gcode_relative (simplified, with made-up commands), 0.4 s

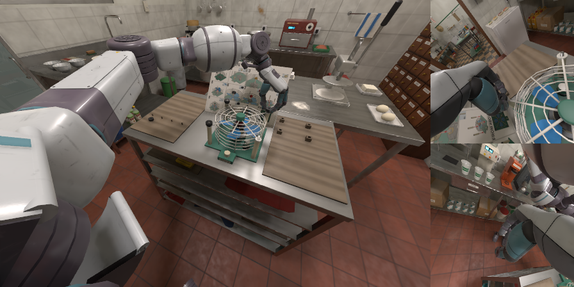R 620 -439 284, 0 0 -100, -100 9 0, 36, tips 21 30 153, 30 86 155, 6 86 155. L 811 298 146, 1 0 -100, -22 98 0, 19, tips 21 -37 153, 31 -76 155, 6 -78 154. Base. Head 45 45. Camera 215 58 496, 50 50 -70, 71 -71 0

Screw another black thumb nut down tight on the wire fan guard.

T1 G91 G1 X0.0 Y0.0 Z0.0 A0.0 B0.0 C0.0 S35.6
T2 G91 G1 X1.0 Y1.1 Z0.7 A0.2 B-0.5 C-35.3 S3.9
